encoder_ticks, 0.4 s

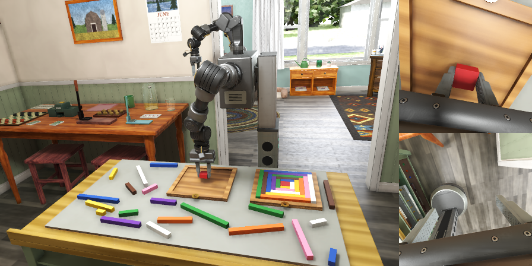R joints -24 139 38 123 -65 37 158, 414 -350 398, 0 0 -100, 0 -100 0, 110. L joints 18 106 -79 134 -32 -24 19, 147 519 62, 0 0 -100, 100 3 0, 38. Torso joints 742. Base. Camera -207 1640 711, 29 -89 -35, -96 -28 -8
1777,3629,2477,3444,1304,2473,3840,110,2255,3249,1154,3574,1685,1777,2266,38,742,0,0,2048

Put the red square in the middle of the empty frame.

1777,3629,2477,3444,1304,2473,3840,110,2252,3230,1159,3584,1675,1755,2262,32,742,0,0,2048
